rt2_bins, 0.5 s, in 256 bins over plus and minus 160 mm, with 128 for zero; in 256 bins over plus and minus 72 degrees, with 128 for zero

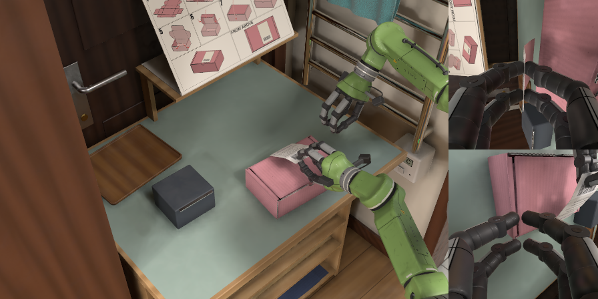R 618 -135 134, 9 58 -81, 12 80 59, 2, tips 18 -11 144, 18 6 145, -18 7 144, -18 -11 144. L 583 2 140, 94 -12 -31, -30 4 -95, 0, tips 18 7 146, 18 -5 146, -18 -5 145, -18 7 146. Base. Camera -29 774 1140, 54 -45 -71, -67 -74 -4

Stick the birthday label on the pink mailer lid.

0 128 128 128 128 128 128 254 128 137 124 128 115 120 128 115 120 128 141 121 123 114 128 128 128 127 255 128 128 128 128 128 128 128 128 128 128 128 128 128 128 128
